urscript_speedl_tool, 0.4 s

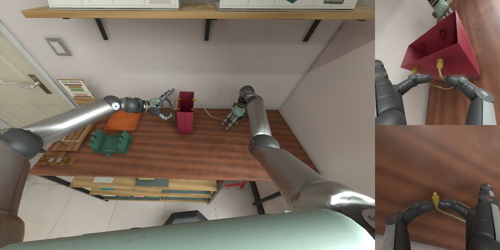R 326 643 569, -1 100 -8, -91 -4 -42, 5, tips 0 -14 128, 23 89 140, 0 8 130, -23 87 141. L -90 496 551, 78 47 42, -1 67 -74, 27, tips 0 23 129, 23 -103 129, 0 -21 131, -23 -103 129. Base. Camera 667, 0 76 65, 100 0 0

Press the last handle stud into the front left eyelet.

speedl(in_tool([0.001, 0.002, -0.001, 0.00, 0.00, 1.87]), a=5) # right
rq_move(255) # right
set_thumb([0.000, 0.003, -0.001]) # right
set_index([0.000, -0.011, 0.006]) # right
set_middle([0.000, 0.000, 0.000]) # right
set_ring([0.000, -0.006, 0.002]) # right
speedl(in_tool([0.000, 0.000, 0.000, 0.00, 0.00, 0.00]), a=5) # left
rq_move(200) # left
set_thumb([0.000, 0.000, 0.000]) # left
set_index([0.000, 0.000, 0.000]) # left
set_middle([0.000, 0.000, 0.000]) # left
set_ring([0.000, 0.000, 0.000]) # left
set_base([0.000, 0.000, 0.000])
